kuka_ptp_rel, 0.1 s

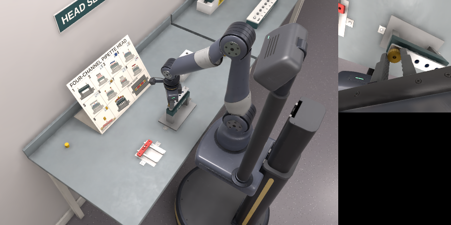R joints -5 17 113 -1 50 144, 373 28 150, 0 -1 -100, 66 -75 0, 25. Torso joints 549. Base. Camera -111 793 1262, 33 -51 -79, -84 -55 1

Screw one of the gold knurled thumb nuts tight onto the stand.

PTP_REL {A1 -0.01, A2 -0.01, A3 0.03, A4 0.01, A5 -0.02, A6 4.63}
GRIP(0.0)
